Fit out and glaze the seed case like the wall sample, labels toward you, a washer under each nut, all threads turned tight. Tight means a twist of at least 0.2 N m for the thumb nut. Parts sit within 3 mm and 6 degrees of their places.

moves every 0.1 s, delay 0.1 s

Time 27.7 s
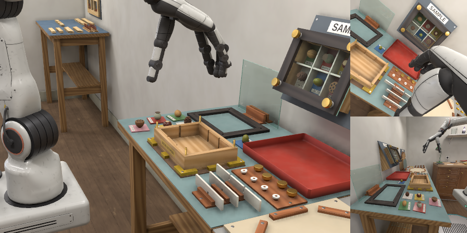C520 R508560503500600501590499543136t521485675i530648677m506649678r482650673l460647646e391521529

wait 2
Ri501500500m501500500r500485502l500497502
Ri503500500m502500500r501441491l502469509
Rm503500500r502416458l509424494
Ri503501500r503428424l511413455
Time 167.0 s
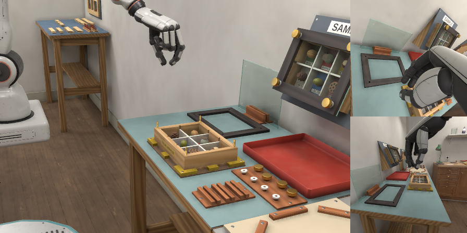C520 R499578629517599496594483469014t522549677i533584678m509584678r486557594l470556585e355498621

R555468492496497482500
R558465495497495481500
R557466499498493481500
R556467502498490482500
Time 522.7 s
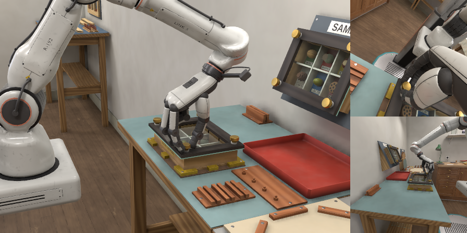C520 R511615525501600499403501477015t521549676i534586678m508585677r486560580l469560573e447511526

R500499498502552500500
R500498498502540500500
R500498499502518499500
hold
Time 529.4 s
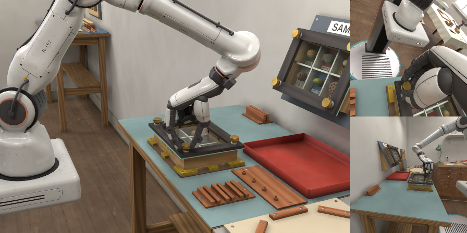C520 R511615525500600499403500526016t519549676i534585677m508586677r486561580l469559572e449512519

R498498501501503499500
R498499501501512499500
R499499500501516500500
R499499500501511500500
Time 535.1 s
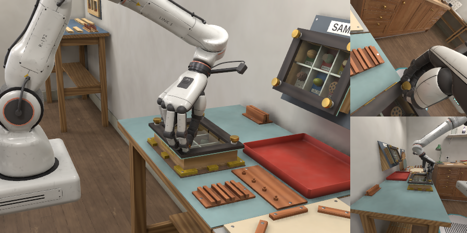C520 R511616526501600500433500426013t516551675i535585678m508585677r486559581l469559573e438507529

Rt515516495m500492497r500502499
R499500500
R499500500500504500500
R500500499500513500500t515518494i497485494m499492496
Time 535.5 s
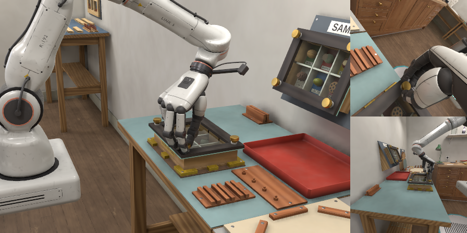C520 R511616526500600500431500427015t517550676i534586679m509585677r486561580l469560572e440507529

R501500498501516500500t515520493i496483494
R501500498501510500500m500493497
Rt509525491i496481493m500491496
Rt509529489i496479493m500489496
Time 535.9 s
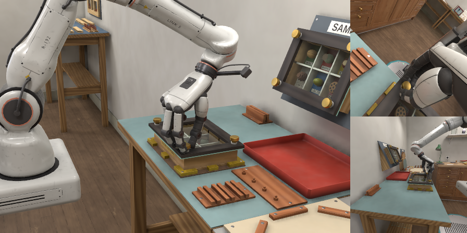C520 R511616526500600500420500440014t523549676i534586678m508584676r486561580l469560572e443509528

Rt509530488i496479492m500489495
Rt505517495i497488497m500494498
R499499499500499500500t500501500i499499500m500499500
R499499499500498500500t500499500i500501500m500501500
R500500500500496499500t500499500i500502500m500502500
R500500500500485499500t501499499i500502499m500503499
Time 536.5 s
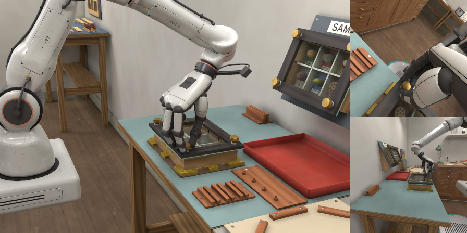C520 R511616526500600500421500438017t523548677i535587679m508584677r486561580l469560572e443509528

R499499499500466500500t500498500i500502500m500503500
R498499499500453500500t500492500i499508499m501509500r500498503l500499502
R497499500500449500500t499486500i499514499m501517501r500499505l501497507
R497499500500448499500t499482500i499517499m501521501r500496507l501498505
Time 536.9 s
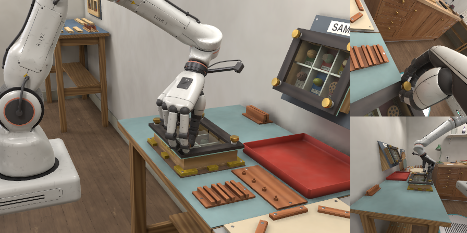C520 R511616526500600501457501410024t523545676i534591679m508589677r486560580l469559572e433505528

R498499500500448499500t499481500i500516500m500519501r500498508l501498508
R497498499499448499500t499482500i500515500m500516500r500500505l501499506
R497499499499448499500m500508500r500500506l501499505
R497495499500458499500r500500503
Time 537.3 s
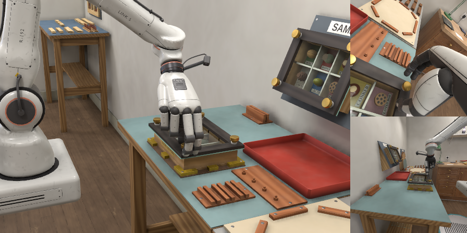C520 R510616526500600500534500406069t522523676i534612678m509614678r486557589l469556582e412499522

R498488499500479499500r500500503l500499502
R499479500500494499500r500500502
R500471501
R499465503500498500500
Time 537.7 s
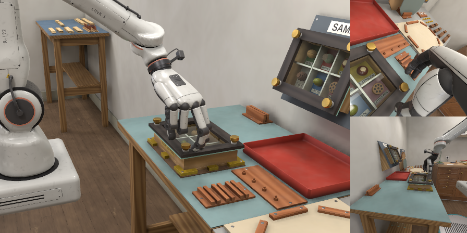C520 R510611526500600500568500427080t521516676i534617678m509617678r486557593l469555585e397498517

R498463508500493500500
R497464513500489500500
R496466517501486500500
R495470518501485501500
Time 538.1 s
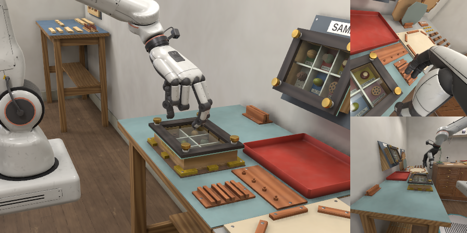C520 R509595529501600500575499434080t521516676i534617678m509617678r486557594l469555585e388499513

R496473516500487501500
R497478513500489500500
R498486508501493500500
R498492505501496500500
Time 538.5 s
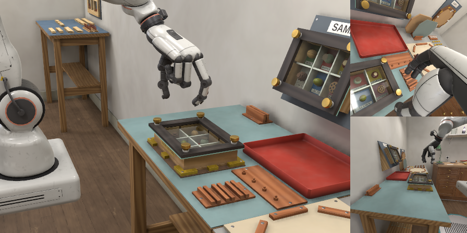C520 R507583536501600499587499450080t521516676i534617678m509617678r486557594l469555585e382501510

hold
R500499500
hold
hold
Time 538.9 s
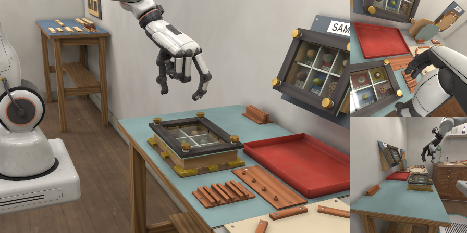C520 R507581538501600500588499453080t521516676i534617678m509617678r486557594l469555585e381501509

hold
hold
hold
hold
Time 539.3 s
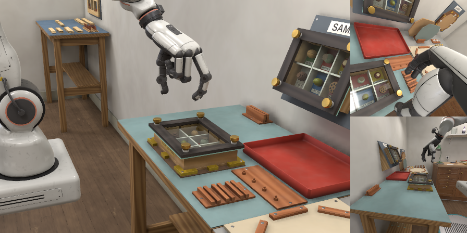C520 R507581538501600500588499453080t521516676i534617678m509617678r486557594l469555585e381501509

hold
hold
hold
hold
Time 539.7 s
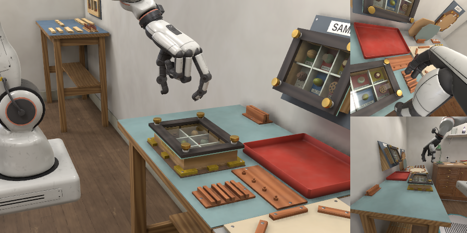C520 R507581538501600500588499453080t521516676i534617678m509617678r486557594l469555585e381501509

done
